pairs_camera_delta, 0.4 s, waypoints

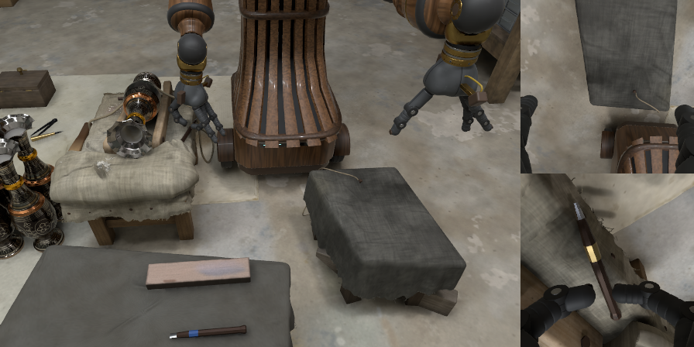R -205 -133 1110, -14 79 60, 91 34 -24, 13, tips 0 -19 128, 23 99 132, 0 12 128, -23 99 132. L 350 -96 775, 0 73 68, -100 5 -6, 126, tips 0 76 145, 23 -102 130, 0 -74 147, -23 -102 130. Camera 684, 0 -73 -68

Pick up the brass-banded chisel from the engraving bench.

R: position x=-10 y=-3 z=-3 rotation rx=-3.3 ry=-2.1 rz=-1.2 grip=+5 thumb thumb_x=+0 thumb_y=+0 thumb_z=+1 index index_x=+0 index_y=+4 index_z=-3 middle middle_x=+0 middle_y=+6 middle_z=+3 ring ring_x=+0 ring_y=+4 ring_z=-3 | L: rotation rx=+0.1 ry=+0.0 rz=+0.0 thumb thumb_x=+0 thumb_y=+0 thumb_z=+0 index index_x=+0 index_y=-1 index_z=-1 ring ring_x=+0 ring_y=-1 ring_z=-1
